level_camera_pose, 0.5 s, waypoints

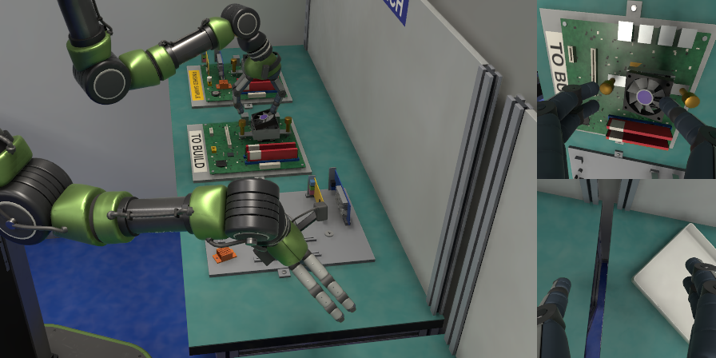R 106 754 764, 61 79 -4, 28 -26 -93, 126, tips 0 -75 146, 12 74 147, -12 74 147. L -15 822 1463, -14 99 -1, 98 14 17, 69, tips 0 47 146, 12 -39 146, -12 -39 147. Base. Camera 920, 1 58 81, 100 -2 0
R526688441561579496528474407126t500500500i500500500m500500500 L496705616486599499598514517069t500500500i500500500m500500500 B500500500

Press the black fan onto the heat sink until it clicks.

L493708615481598497597519516053t500464493m500501500
